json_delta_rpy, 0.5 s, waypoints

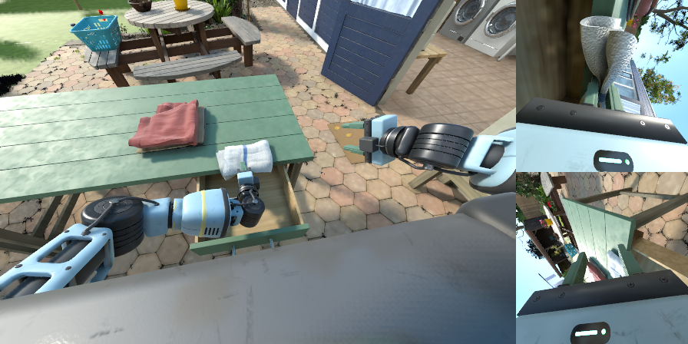R 492 -340 983, 79 21 -58, -56 -15 -81, 56. L 564 -25 812, 97 0 -24, 24 0 97, 13. Base. Head -10 55. Camera 167 -13 1339, 57 -10 -82, -17 -98 0

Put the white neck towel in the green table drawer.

{"right": {"position": {"x": 0.1, "y": 0.1, "z": 0.0}}, "left": {"position": {"x": -20.2, "y": 2.5, "z": 4.8}, "rotation": {"roll": 0.0, "pitch": 1.6, "yaw": -0.1}, "grip": 0.00}, "head": {"pan": 0.1, "tilt": 0.0}}
